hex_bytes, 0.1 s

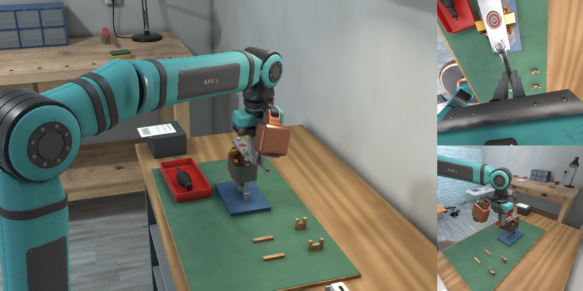R 90 543 1079, 0 100 1, 96 -1 29, 10. Camera 728, 0 43 90, 100 1 0

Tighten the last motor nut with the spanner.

8028177F67FA7F579BFFB
